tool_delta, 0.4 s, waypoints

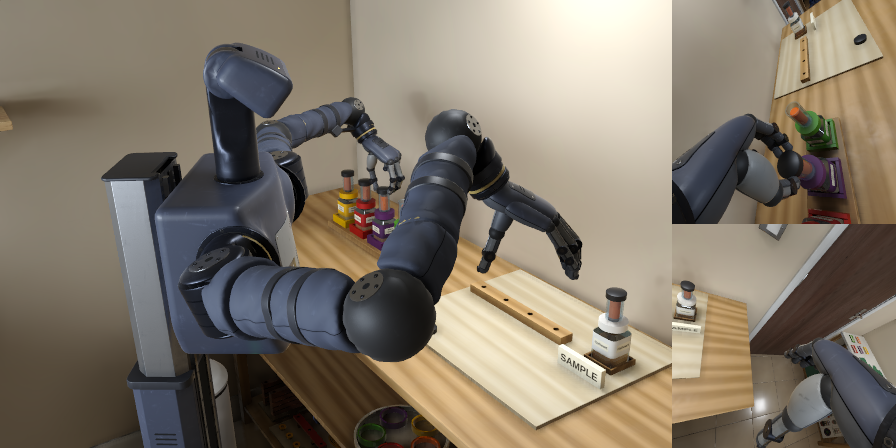R 244 469 933, 0 100 0, 100 0 -9, 96, tips 15 -12 123, 21 106 124, 4 106 125, -13 107 122, -28 104 102. L 92 673 1841, 0 100 0, -82 0 58, 32, tips 14 -22 124, 24 -69 125, 6 -69 125, -10 -42 56, -22 -42 51. Base. Camera 857, -2 39 92, 100 5 0

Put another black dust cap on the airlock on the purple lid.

R500500499 L500500497500500499513t500506500i500492500m500492500r500502503l500502502 B500500500
